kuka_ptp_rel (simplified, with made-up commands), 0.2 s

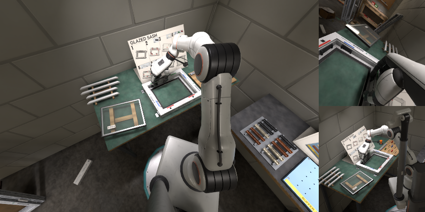R joints -25 43 78 10 90 -149, 537 354 37, 0 1 -100, -67 74 1, 35, tips 21 27 176, 24 104 178, 9 62 105, -14 58 94, -31 56 84. Torso joints 470. Base. Camera 3 177 698, 46 15 -87, 32 -95 0

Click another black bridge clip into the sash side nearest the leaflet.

PTP_REL {A1 0.06, A2 -0.22, A3 0.26, A4 -0.01, A5 -0.01, A6 -0.07}
GRIP(36.1)
SET_index({index_x -1.1, index_y -0.1, index_z 0.0})
